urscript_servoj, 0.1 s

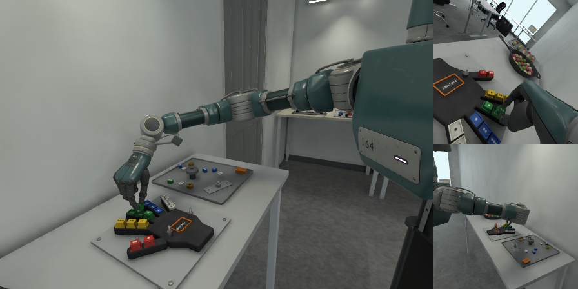R joints 72 46 -79 74 110 -55 -53, 624 -155 70, 3 7 -100, 37 93 7, 3, tips 15 33 124, 16 57 126, 6 45 63, -10 43 55, -22 42 51. Torso joints 721. Base. Camera 385 355 407, 2 -95 -31, -100 -1 -3
servoj([1.2496, 0.7996, -1.3781, 1.2842, 1.9212, -0.9667, -0.9251])
rq_move(247)
set_thumb([0.015, 0.033, 0.124])
set_index([0.016, 0.057, 0.126])
set_middle([0.006, 0.045, 0.063])
set_ring([-0.010, 0.043, 0.055])
set_little([-0.022, 0.042, 0.051])
set_torso([0.721])
set_base([0.000, 0.000, 0.0000])

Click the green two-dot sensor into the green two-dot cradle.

servoj([1.2392, 0.8004, -1.3796, 1.2860, 1.9129, -0.9483, -0.9119])
rq_move(255)
set_thumb([0.016, 0.044, 0.121])
set_index([0.017, 0.047, 0.123])
set_ring([-0.011, 0.043, 0.055])
set_little([-0.022, 0.042, 0.050])
set_base([0.000, 0.000, 0.0002])
